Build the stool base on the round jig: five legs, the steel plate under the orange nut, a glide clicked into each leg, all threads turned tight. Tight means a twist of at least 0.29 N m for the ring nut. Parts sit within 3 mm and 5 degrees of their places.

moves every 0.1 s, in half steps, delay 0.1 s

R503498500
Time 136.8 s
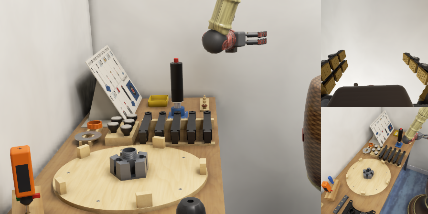C517 R580565694555509583416503555132e585465624

B502501500
B507505500
B515510500
B522515499
B528518499
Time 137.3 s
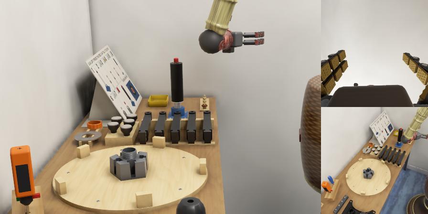C517 R576565693555509583416503555132e581465623

B533521500
B536524500
R504496499 B537525499
B538525499
B536524499
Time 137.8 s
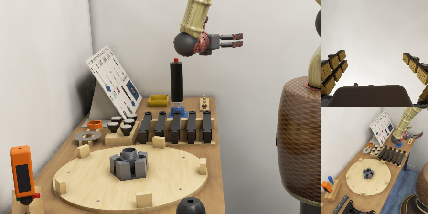C517 R554565686555509583416503555132e562465617

B533522499
B529518500
B523515500
B516511500
B509506500
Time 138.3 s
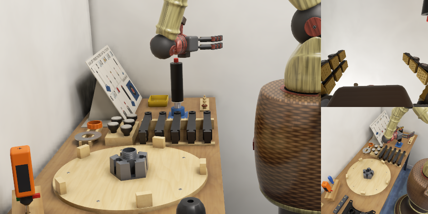C517 R536565680555509583417503555132e541464610

hold
hold
hold
hold
hold
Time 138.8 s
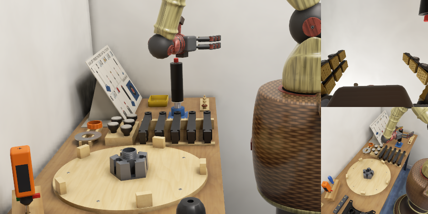C517 R536565680555509583417503555132e540465610

R502502499493506511460
R505504496488512523460
R505506493483518535460
R505512490478524545500
R504514489474530553500
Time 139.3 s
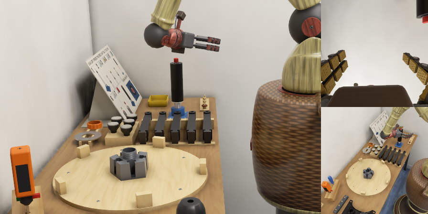C517 R536568678560532573425490566131e548458610

R504514489474532556460
R504514489477536556460
R502514487478538555460
R501514486480540554460
R501514486481542552460
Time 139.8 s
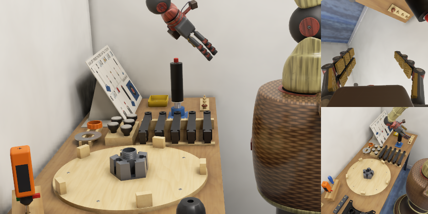C517 R536573674552574543462475589090e566447612

R502514487483544551460
R502514487486546548460
R501512486489548549465
R501512483490550547500
R503512485491552545500
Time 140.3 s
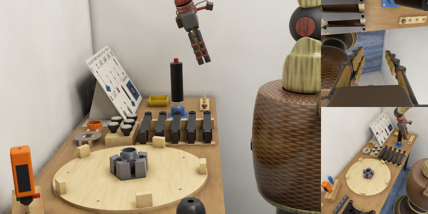C517 R535577671528594518510478597049e578443612

R503514485494554542500
R498514486495554541500
R500516484498554541500
R502520480508546543500
R502524475515534542500
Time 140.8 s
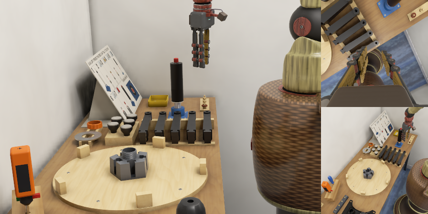C517 R535581668495599510561496579037e590440609

R503520476517516533500
R503514485514504520500
R499510490512498514500
R498510491510496512500
R501508489510498512500
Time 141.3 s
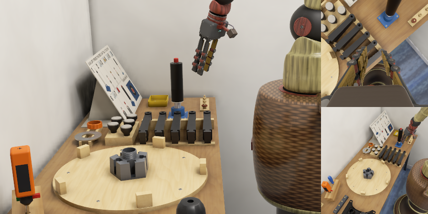C517 R534586664474593524570501572037e597440602

R504506489512498514500
R505506488513498512500
R505510488513500512500
R500528479517514517500e513534484
R500544466522528520500e472522510
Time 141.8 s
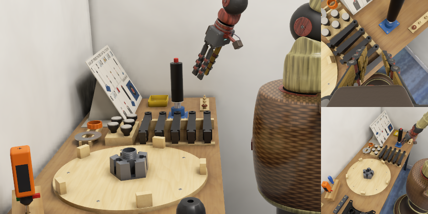C517 R534591660462584538572501570037e604447594

R504546465519538513500
R504538471514544507500
R507538471510548502500
R507542468511556501500
R508542467513562502500
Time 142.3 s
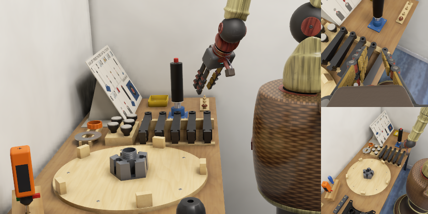C517 R535602653477576561592498538037e585449600

R511536470510560505500
R511530475506552508500
R510530484504538505500
R506530492501524502500
R504518499
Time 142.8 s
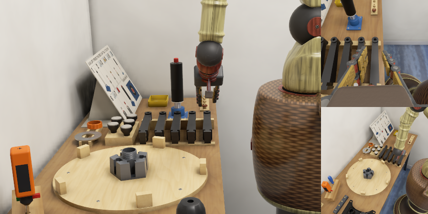C517 R537612646505570571600500493037e557460595

hold
hold
hold
hold
hold
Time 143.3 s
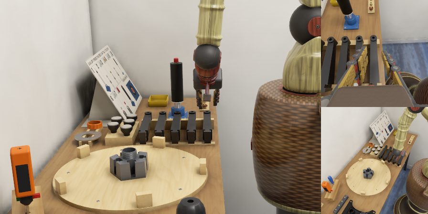C517 R537613645507570571600500490037e553463595

R500496503
hold
hold
R503500500
R502518496500502500500e473516499
R499538493498502501500e456534498
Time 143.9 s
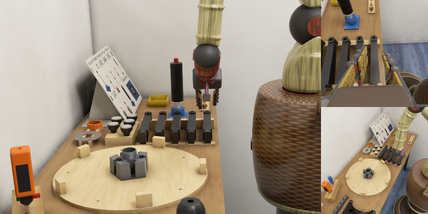C517 R536613646507570571600500490037e553463595

R499550496
R502550499
R504550499
R504550499
R501544502
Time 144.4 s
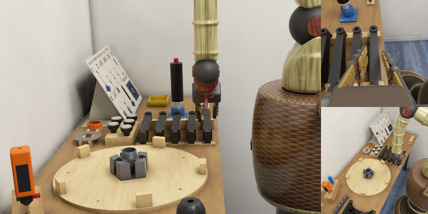C517 R536626644508571570599500489037e543474595

R501536502
R503524500
R503514500498500501481
R501506502
R501502502
